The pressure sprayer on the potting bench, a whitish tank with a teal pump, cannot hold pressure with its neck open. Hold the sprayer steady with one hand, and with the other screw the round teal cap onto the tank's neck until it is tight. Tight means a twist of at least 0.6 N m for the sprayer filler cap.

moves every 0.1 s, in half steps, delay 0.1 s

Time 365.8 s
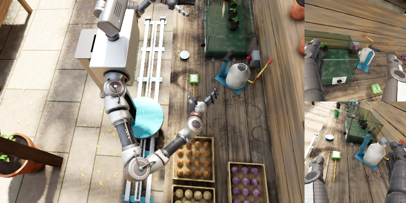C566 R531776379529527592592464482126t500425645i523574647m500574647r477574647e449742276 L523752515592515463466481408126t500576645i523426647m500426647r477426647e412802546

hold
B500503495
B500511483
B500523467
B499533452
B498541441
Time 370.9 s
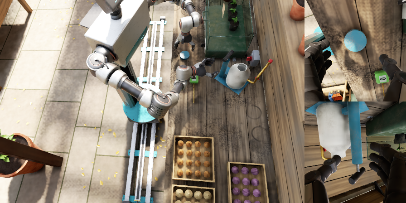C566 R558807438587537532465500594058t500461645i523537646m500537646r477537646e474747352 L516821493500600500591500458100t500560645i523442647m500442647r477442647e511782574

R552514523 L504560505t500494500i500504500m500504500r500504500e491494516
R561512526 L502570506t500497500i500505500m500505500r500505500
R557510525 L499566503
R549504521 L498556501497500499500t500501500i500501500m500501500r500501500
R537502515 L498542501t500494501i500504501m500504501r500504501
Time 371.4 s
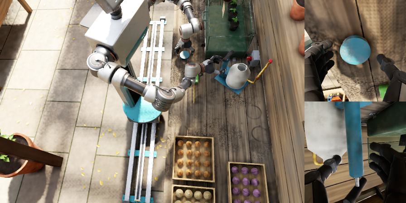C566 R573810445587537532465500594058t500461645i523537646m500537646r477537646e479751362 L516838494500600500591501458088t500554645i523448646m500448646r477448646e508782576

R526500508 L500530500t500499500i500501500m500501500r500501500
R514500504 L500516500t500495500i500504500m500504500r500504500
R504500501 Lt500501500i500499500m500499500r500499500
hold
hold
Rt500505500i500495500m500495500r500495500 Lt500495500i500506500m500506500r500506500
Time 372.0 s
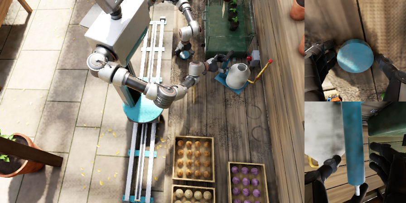C566 R577810446587537532465500594058t500461645i523537646m500537646r477537646e481753367 L516844494500600499591500458085t500552645i523449647m500449647r477449647e506783577

Rt500511500i500489500m500489500r500489500 Lt500489500i500511500m500511500r500511500
Rt500512500i500488500m500488500r500488500 Lt500488500i500511500m500511500r500511500
Rt500512500i500488500m500488500r500488500 Li500511500m500511500r500511500
Rt500505500i500497500m500497500r500497500 Lt500495500i500505500m500505500r500505500
Rt500508498i500496499m500496499r500496499 Lt500507500i500500499m500500499r500500499
Rt500519493i500490497m500490497r500491497 Lt500493499i500504499m500505499r500505499
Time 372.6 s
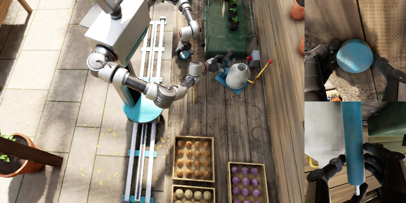C566 R577810446587537532465500594033t500474645i523524647m500524646r477524646e481753367 L516844494500600499591500458065t500543645i523463647m500461647r477462647e506783577

Rt500530487i500484495m500484495r500484495 Lt500479496i500511498m500512498r500512498
Rt500529487i500483495m500483495 Lt500468492i500517497m500518497r500518497
Rt500529486i500482494m500483494r500487496 Lt500471493i500514498
Rt500529486 L500490500t500468492i500518497m500523496r500524496
L500470500t500471493i500515497m500522496r500523496
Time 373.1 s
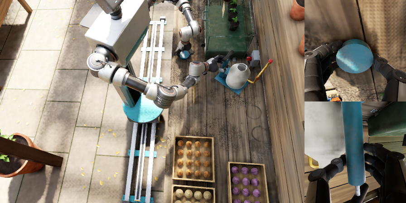C566 R578810446587537532465500594028t500477644i523523646m500522646r477519645e481753367 L516844494500600499591500458060t500540644i523468646m500462646r477463646e506783577

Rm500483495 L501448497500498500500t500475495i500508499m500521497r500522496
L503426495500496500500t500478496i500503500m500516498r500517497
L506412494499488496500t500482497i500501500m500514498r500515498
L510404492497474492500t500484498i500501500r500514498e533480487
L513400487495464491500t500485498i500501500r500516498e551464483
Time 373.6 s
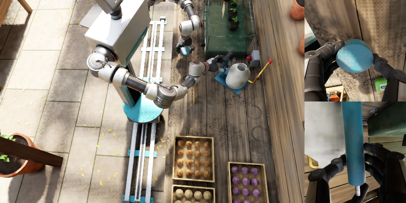C566 R578810446587537532465500594027t500477644i523523646m500522646r477519645e481753367 L517828493502600499593498463060t500540644i523472646m500463646r477463647e510780576

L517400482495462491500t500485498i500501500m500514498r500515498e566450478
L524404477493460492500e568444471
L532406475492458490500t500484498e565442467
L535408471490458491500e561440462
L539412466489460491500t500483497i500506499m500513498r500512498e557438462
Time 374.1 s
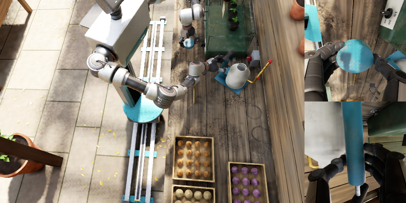C566 R578810446587537532465500594027t500477644i523523646m500522646r477519645e481753367 L523801488512599495599488499054t500538644i523473646m500466646r477467646e527767570

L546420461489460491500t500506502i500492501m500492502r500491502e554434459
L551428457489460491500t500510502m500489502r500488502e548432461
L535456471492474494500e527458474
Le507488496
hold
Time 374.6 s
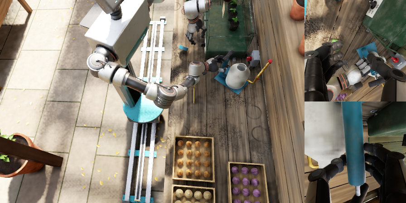C566 R578810446587537532465500594027t500477644i523523646m500522646r477519645e481753367 L534781478522597492592482534050t500534645i523466647m500467647r477467647e539751560

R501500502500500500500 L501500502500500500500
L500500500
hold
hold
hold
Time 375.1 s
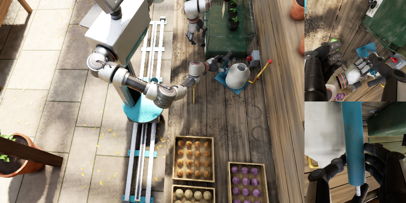C566 R578810446587537532465500594027t500477644i523523646m500522646r477519645e481753367 L534781478522597492592482534053t500536645i523465647m500465647r477465647e540751560

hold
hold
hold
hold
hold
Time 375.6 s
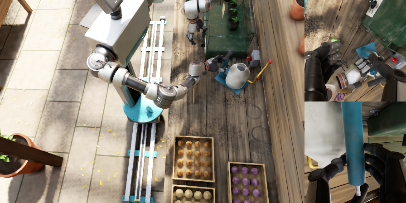C566 R578810446587537532465500594027t500477644i523523646m500522646r477519645e481753367 L534781478522597492592482534053t500536645i523465647m500465647r477465647e539751560

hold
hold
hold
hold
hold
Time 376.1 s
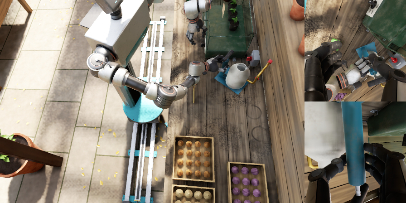C566 R578810446587537532465500594027t500477644i523523646m500522646r477519645e481753367 L534781478522597492592482534053t500536645i523465647m500465647r477465647e539751560

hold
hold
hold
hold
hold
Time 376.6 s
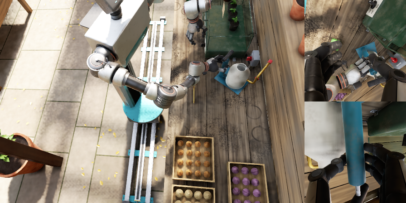C566 R578810446587537532465500594027t500477644i523523646m500522646r477519645e481753367 L534781478522597492592482534053t500536645i523465647m500465647r477465647e539751560

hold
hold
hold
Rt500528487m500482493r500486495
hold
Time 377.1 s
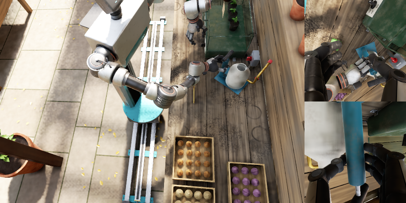C566 R578810446587537532465500594027t500477644i523523646m500522646r477519645e481753367 L534781478522597492592482534053t500536645i523465647m500465647r477465647e539751560

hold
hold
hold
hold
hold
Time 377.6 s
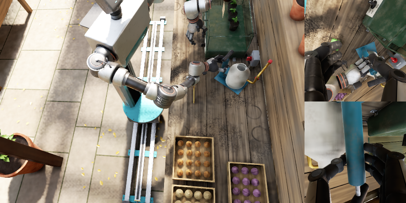C566 R578810446587537532465500594027t500477644i523523646m500522646r477519645e481753367 L534781478522597492592482534053t500536645i523465647m500465647r477465647e539751560

L493516504503498503500t500501500i500499500m500499500r500499500e500494506
L485536511506498506500t500507500i500493500m500493500r500493500e498488511
L475554521510496509500t500512500i500488500m500488500r500488500e494488521
L468568530512494511500t500517500i500484500m500484500r500484500e489500518
L459576535513492514500t500519500i500482500m500482500r500482500e485518518
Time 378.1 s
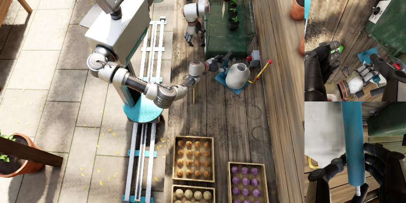C566 R578810446587537532465500594027t500477644i523523646m500522646r477519645e481753367 L531788481518598497592484535064t500541645i523460647m500460647r477460647e539750562

L453578541516492516500t500519500i500482500m500482500r500482500
L448576545516494516500t500516500i500485500m500485500r500485500
L446572548516494516500i500491499r500491499
L441566551518492515500
L440562554517492513500
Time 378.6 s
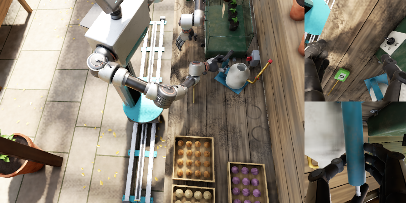C566 R578810446587537532465500594027t500477644i523523646m500522646r477519645e481753367 L518809493504599512591492540112t500565645i523436647m500435647r477435647e534756567

L437556557517492513500
L435552558518492515500
L434546560518494515500
L432542561517494513500
L431538564517492513500
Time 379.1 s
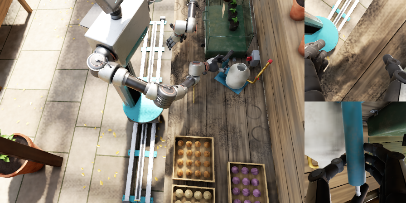C566 R578810446587537532465500594027t500477644i523523646m500522646r477519645e481753367 L500825509490596528589496545116t500567645i523434646m500434647r477434647e527762573

L431532564515494514500e477502525
L434526560515494512500e480500523
L440520554514494510500
L450514544511496509500
L460510537509496508500
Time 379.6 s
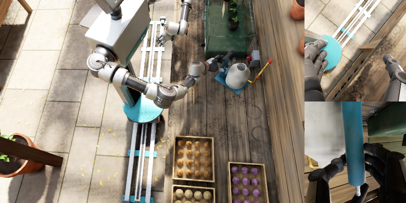C566 R578810446587537532465500594027t500477644i523523646m500522646r477519645e481753367 L481833526478589540587499550116t500568645i523434646m500434647r477434647e520764580

L471508527506498506500
L479506520
L489502510503498501500
hold
hold
